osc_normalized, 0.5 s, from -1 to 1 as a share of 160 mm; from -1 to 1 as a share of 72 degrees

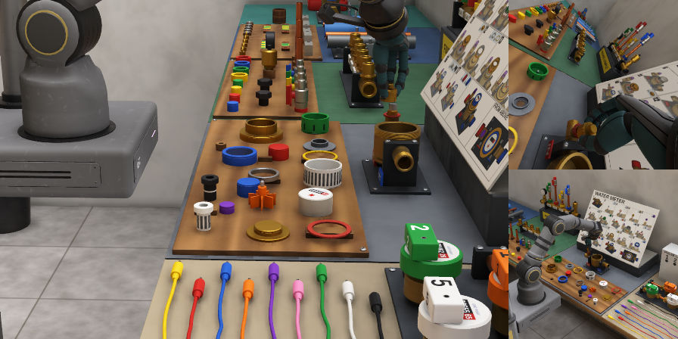R 563 54 948, -1 0 -100, 54 84 0, 17, tips 13 24 104, 21 53 105, 6 54 105. Base. Camera 389 -1261 1264, -3 95 -32, 100 3 0

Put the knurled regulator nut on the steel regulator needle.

[0.008, 0.014, 0.001, 0.000, -0.001, 0.004, 0.94, 0.000, 0.000, 0.000, 0.000, 0.000, 0.000, 0.000, 0.000, 0.000, 0.000, 0.000, 0.000]
